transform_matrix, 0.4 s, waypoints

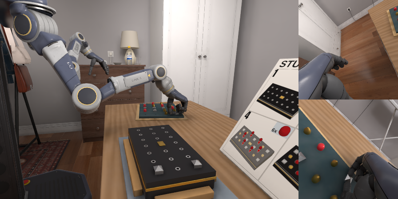R 620 -366 11, 1 0 -100, 98 -19 0, 4, tips 17 32 105, 19 60 107, 7 44 71, -10 41 63, -21 40 58. L 402 175 194, 0 -1 -100, -100 0 0, 96, tips 15 12 123, 21 -106 124, 4 -106 125, -13 -107 122, -28 -104 102. Base. Camera 108 -942 248, 51 83 -21, 85 -52 0
right matrix: 0.194 0.981 0.005 0.620 0.981 -0.194 0.003 -0.366 0.004 0.005 -1.000 0.011; gripper: 0.004; thumb: 0.017 0.032 0.105; index: 0.019 0.060 0.107; middle: 0.007 0.044 0.071; ring: -0.010 0.041 0.063; little: -0.021 0.040 0.058
left matrix: -0.003 -1.000 0.004 0.402 -1.000 0.003 -0.013 0.175 0.013 -0.004 -1.000 0.194; gripper: 0.096; thumb: 0.015 0.012 0.123; index: 0.021 -0.106 0.124; middle: 0.004 -0.106 0.125; ring: -0.013 -0.107 0.122; little: -0.028 -0.104 0.102
base: 0.000 0.000 0.000

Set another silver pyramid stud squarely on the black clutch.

right matrix: 0.195 0.981 0.005 0.617 0.981 -0.195 0.002 -0.369 0.003 0.005 -1.000 0.032; gripper: 0.000; thumb: 0.018 0.039 0.103; index: 0.019 0.053 0.105; middle: 0.007 0.044 0.067; ring: -0.010 0.040 0.059; little: -0.020 0.040 0.055
left matrix: -0.003 -1.000 0.005 0.402 -1.000 0.003 -0.013 0.175 0.013 -0.005 -1.000 0.194
